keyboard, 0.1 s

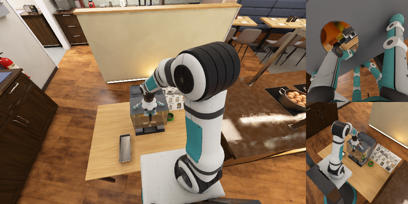R -22 688 460, 2 100 6, 15 5 -99, 31, tips 0 -24 146, 106 -35 135, 14 18 146, -14 19 146, -111 -36 131. Base. Head -9 52. Camera 1112, 0 78 62, 100 0 0

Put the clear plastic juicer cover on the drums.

> a1 w9 x15
